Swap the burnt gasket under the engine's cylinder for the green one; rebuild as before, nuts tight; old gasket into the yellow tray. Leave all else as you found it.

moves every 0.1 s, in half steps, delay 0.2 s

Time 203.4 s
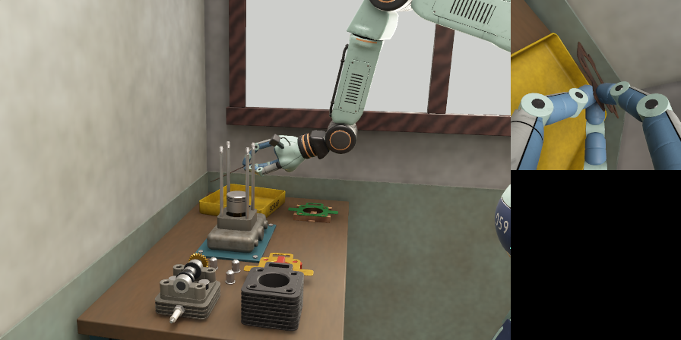C515 R495577544414541529509455589000t500493646i508504647m494503646e570471501

R503538497493504480500
R507522496491500475500
R510518496490500471500
R509518498489500470500
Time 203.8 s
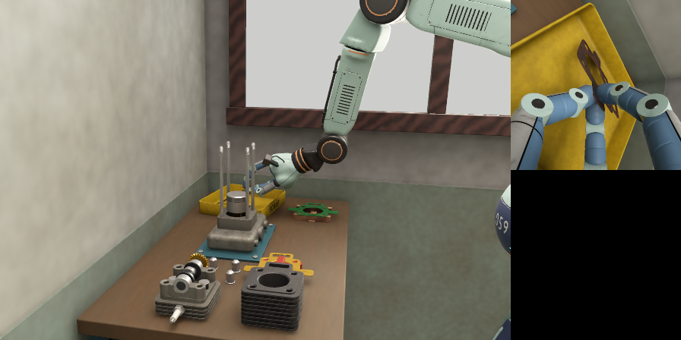C515 R495588543422555529505458591000t500493646i508504647m494503646e568473500

R506520497487500471500
R504518499490500474500
R503510500495500483500
hold
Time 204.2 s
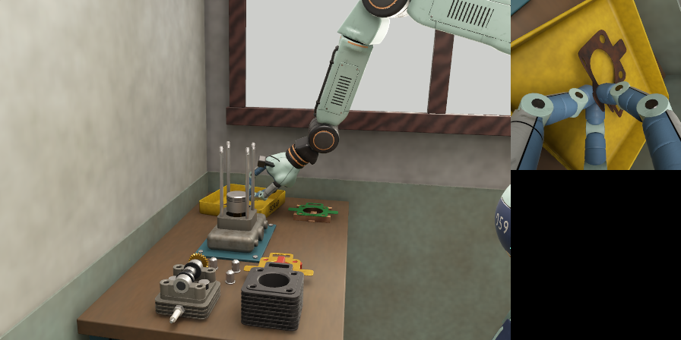C515 R498593543436573524497466594000t500493646i508504647m494503646e568471498

R500500500
hold
Rt500509495i487493492m511494493
Rt500503499i496497498m504498498
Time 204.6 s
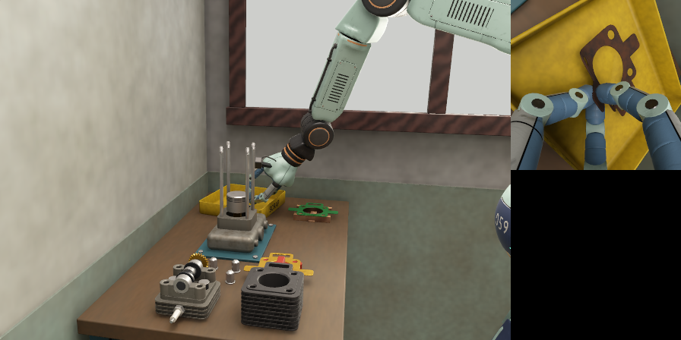C515 R498594543440576523495467594000t500493646i508504647m494503646e568471498

Rt500499500i501500500m499501500
Rt500497500i503501500m497502500
Rt500495500i504502500m496503500
Rt500487500i510506499m489507500
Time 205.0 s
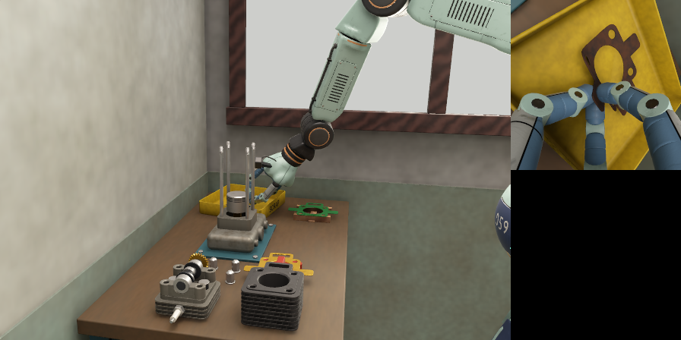C515 R498594543440576523495468594002t500491646i509505647m492504646e568471498

Rt500486500i511507499m488508500
Rt500492500i508505499m492505500
Rt500498500i502502500m497502500
Ri499500501m500500501
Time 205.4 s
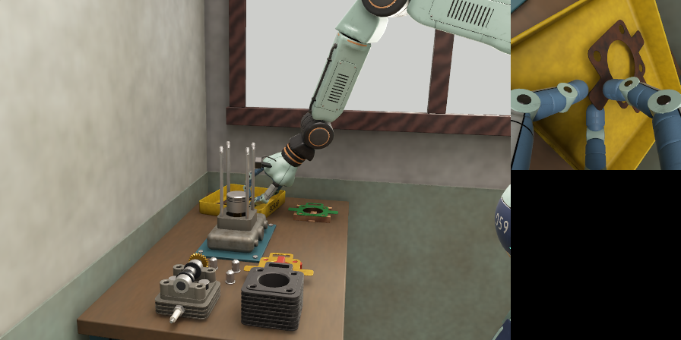C515 R498594543440576523495468594026t500479646i518510646m483510646e568471498

hold
Rt500501500
hold
R500492500
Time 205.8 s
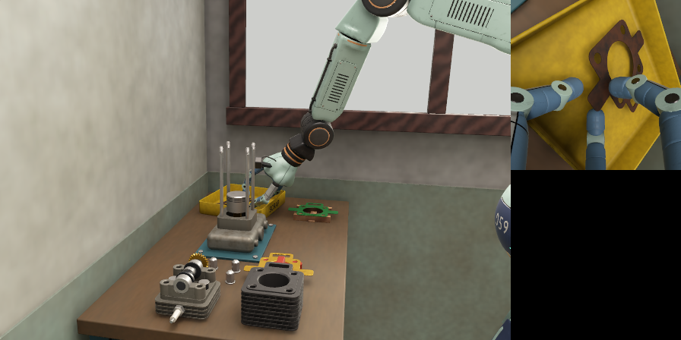C515 R498594543440576523495468594028t500478646i519511647m481511647e568471498

R500482500
R500470500
R500464500
R500476500
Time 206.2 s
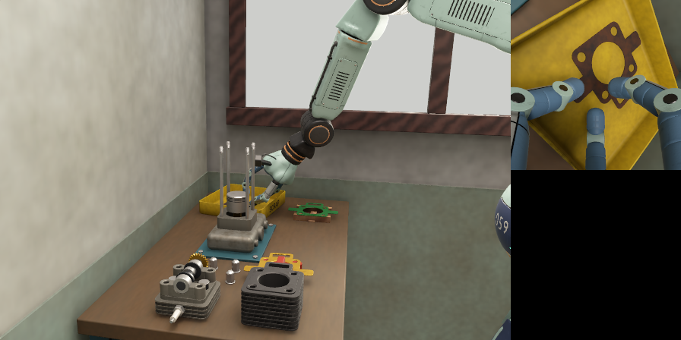C515 R498591543440576523495468594027t500479646i518511647m481511647e569468497

hold
R500500500
hold
R501496499i499499499m502499499
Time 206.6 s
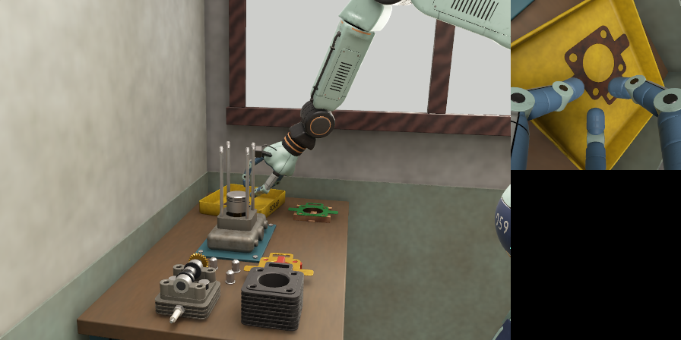C515 R498587543440576523495468594027t500479646i518511647m481511647e569465497

R509476498t500504499i494496498m506497498
R520458495t500499500i499499499m501500499
R547464490501500504500t500504498i494497497m506497497
R573480486501496510500t500499501i502501501m499501501
R589496482503494516500t500500501
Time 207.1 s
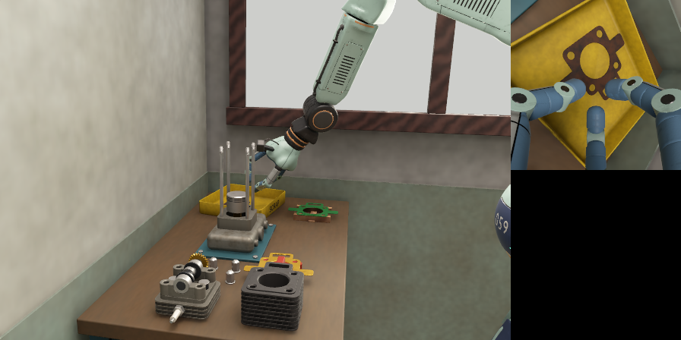C515 R501581542439576523495467594021t500480646i516509646m484509646e573458496

R596506478505492520500
R598510477506490522500i501501501m498501501
R600512477507490523500
R599512479504492523500
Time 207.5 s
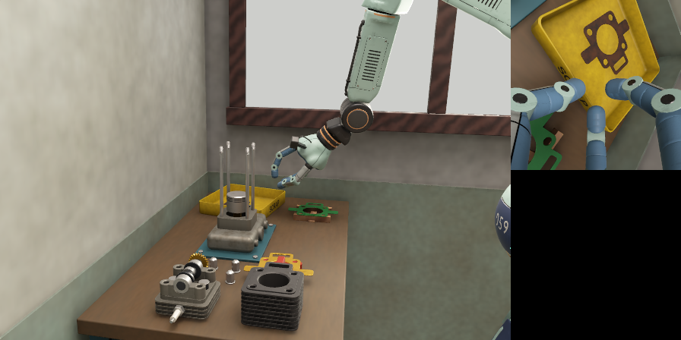C515 R521580538429567522495464593022t500480647i517509646m484510646e580456502

R596512478504492523500
R595518480504490523500
R586528482506492522500
R570540485505494517500
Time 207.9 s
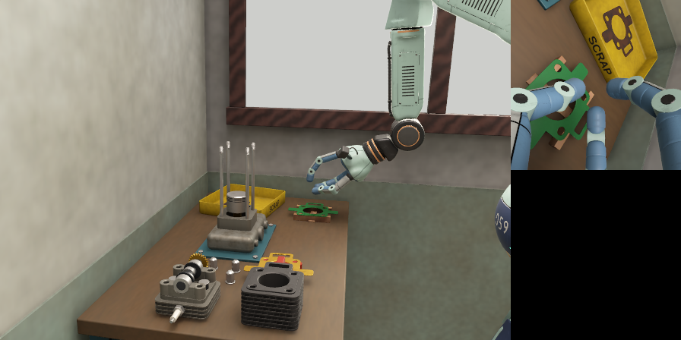C515 R543582533418553520496458591023t500480647i517510647m483510647e590464517

R552550489504494513500
R532548493501496507500
R517538498
R507522499
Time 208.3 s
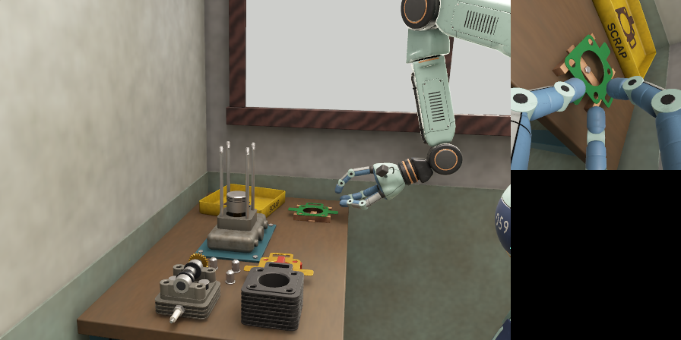C515 R557591530411542518496454589023t500480647i517510647m483510647e599481529

hold
hold
R500500500
R500502500501500499500
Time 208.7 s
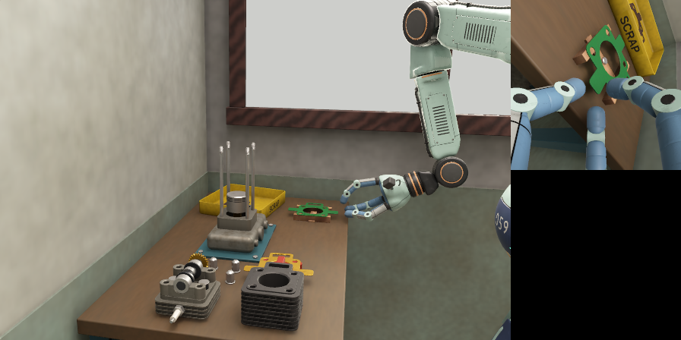C515 R558595530411542518496455589023t500480647i517510647m483510647e600484530

R494508505511494498500
R488514511521490497500
R484512512524488494500
R480508510522490494500
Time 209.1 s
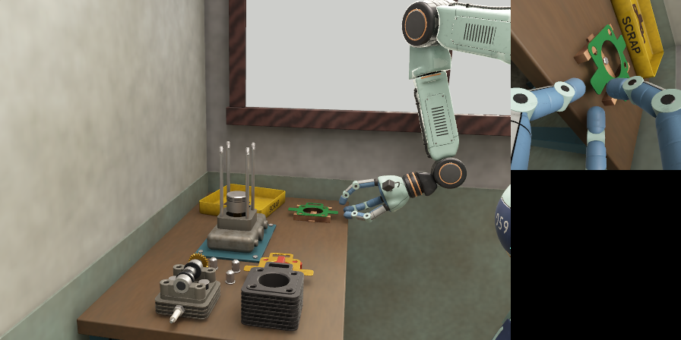C515 R557597531411542518492447585023t500480647i517510647m483510647e599485530

R477502507511494498500
R477500504
R486500502
hold
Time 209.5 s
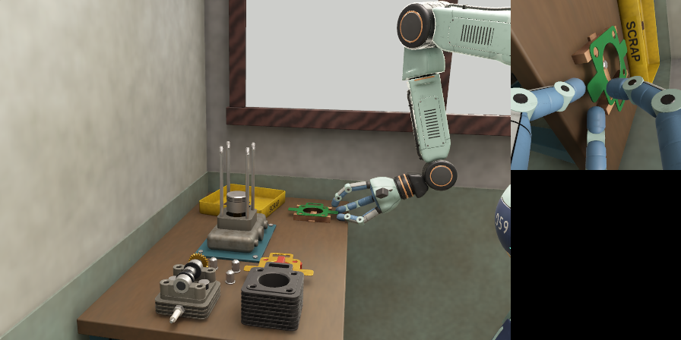C515 R552598532411542517487440579023t500480647i517510647m483510647e596485528

hold
hold
R500502500t500505500i496497500m504497500
R500504500
R500504500t500505500i495497500m505497500
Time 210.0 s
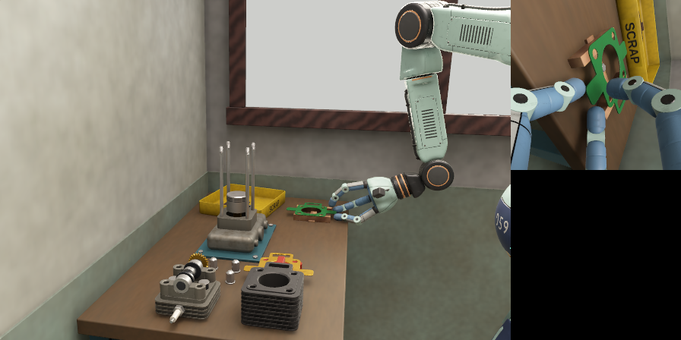C515 R552598532411542517487440579022t500481647i516510647m483510647e595486528

R500504500t500505500i495497500m505497500
R500504500t500505500i495497500m505497500
Rt500505500i495497500m505497500
Rt500505500i495497500m505497500
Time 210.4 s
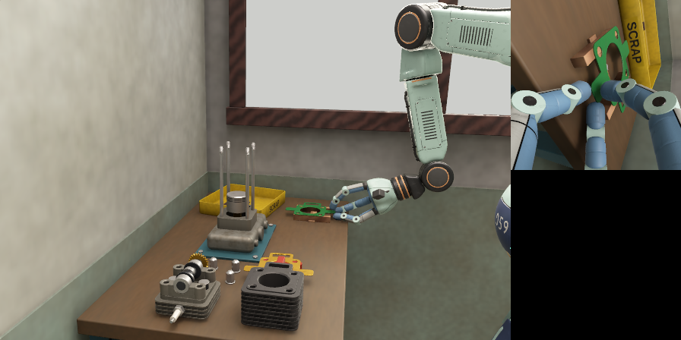C515 R552599532411542517487440579008t500488647i511506647m489506647e595487528

Rt500505500i495497500m505497500
Rt500502499i497499498m503499498
Rt500504497i492496495m507497495
R500496500
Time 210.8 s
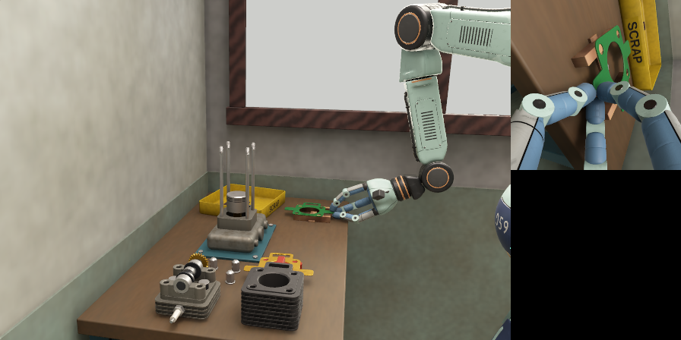C515 R552599532411542517487440579002t500492648i508505648m492504648e595487528

R500490500501500501500
R501484501503500506500m506498497
R501480501502500511500
R500476500503500516500
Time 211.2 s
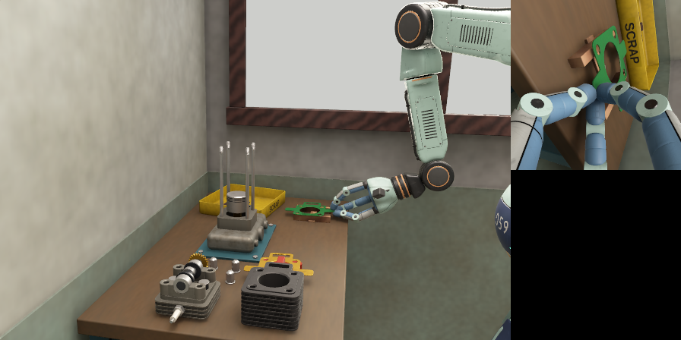C515 R552597533410540518488439578001t500492646i508504647m493504646e596486528

R501470499505500520500
R501464499503500521500
R501464501503500519500
R500464500503500516500
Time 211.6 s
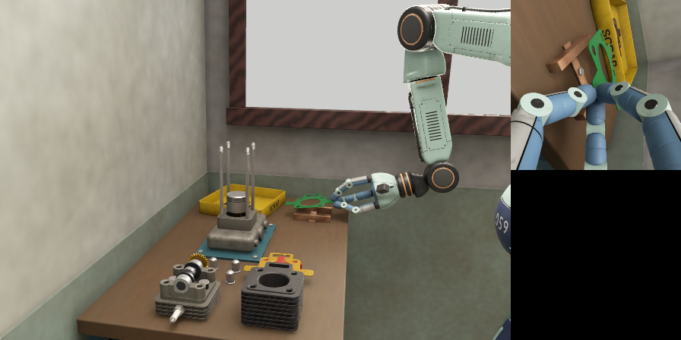C515 R552590532406528518496436577001t500492646i508504647m493504646e598487529

R500466500502500511500
R500478500
hold
hold
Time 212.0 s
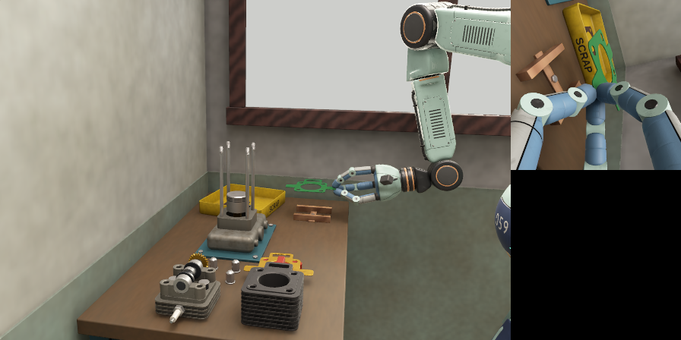C515 R552583532404520519501434575001t500492646i508504647m493504646e599485529

hold
R501514501
R504526502500500497500
R506530500498500491500
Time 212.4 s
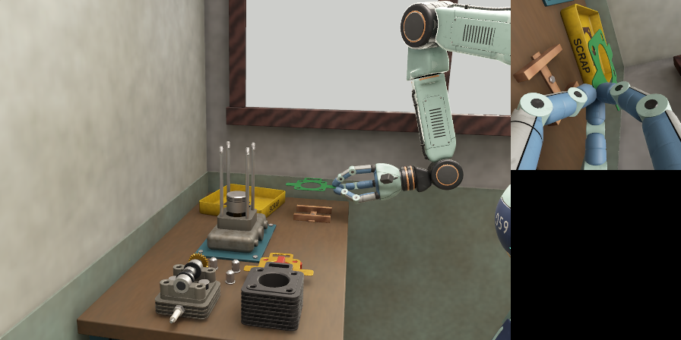C515 R552584532404519519501434575001t500492646i508504647m493504646e599487530

R506532500497500484500
R506532500497500481500
R504530502497500481500
R501528501497500481500i492496495m505499498
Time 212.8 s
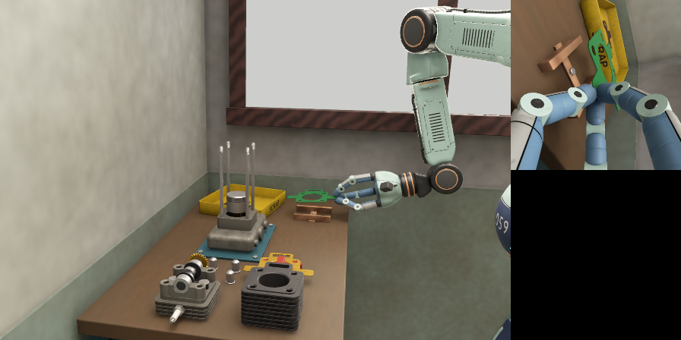C515 R553591533406529518495436577001t500492646i508504647m493504646e599488530

R500524500497500484500
R499518499496500487500
R500514500499500490500
R500510500
